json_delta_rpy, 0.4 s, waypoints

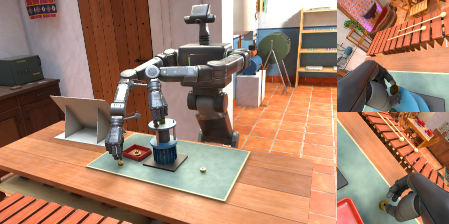R 674 -181 903, 0 0 -100, 94 34 0, 11, tips 15 34 124, 24 60 125, 6 60 125, -10 40 66, -21 39 60. L 615 0 1070, 0 0 -100, -79 -62 0, 10, tips 16 -30 124, 16 -65 125, 6 -44 73, -10 -40 65, -21 -39 58. Base. Camera 1573 611 1519, -82 -47 -33, -47 88 -7

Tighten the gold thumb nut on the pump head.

{"right": {"position": {"x": -0.2, "y": -0.6, "z": -0.1}, "rotation": {"roll": -0.3, "pitch": 0.1, "yaw": -0.2}, "thumb": {"thumb_x": 0.6, "thumb_y": -0.3, "thumb_z": -0.3}, "index": {"index_x": 0.0, "index_y": 0.2, "index_z": 0.1}, "middle": {"middle_x": 0.0, "middle_y": -0.8, "middle_z": -0.5}, "ring": {"ring_x": -0.1, "ring_y": 0.2, "ring_z": 0.2}, "little": {"little_x": 0.5, "little_y": -0.3, "little_z": -0.5}}, "left": {"position": {"x": -0.6, "y": 0.3, "z": -0.4}, "rotation": {"roll": -0.2, "pitch": 0.0, "yaw": -49.5}, "grip": 0.00, "thumb": {"thumb_x": -0.4, "thumb_y": -10.5, "thumb_z": -3.2}, "index": {"index_x": 1.0, "index_y": 9.5, "index_z": -3.3}, "middle": {"middle_x": 0.3, "middle_y": 0.0, "middle_z": -4.3}, "ring": {"ring_x": 0.0, "ring_y": 0.1, "ring_z": -4.2}, "little": {"little_x": 1.6, "little_y": 0.0, "little_z": -3.8}}}
